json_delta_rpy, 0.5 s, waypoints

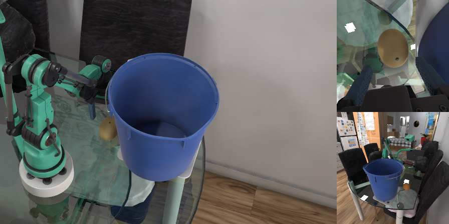R 209 67 69, -6 -28 -96, 69 -70 16, 72. Camera -155 -771 1275, 35 51 -79, 88 -48 8

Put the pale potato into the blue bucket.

{"arm": {"position": {"x": 8.5, "y": -6.6, "z": -39.2}, "rotation": {"roll": -1.9, "pitch": 1.7, "yaw": 3.8}}}
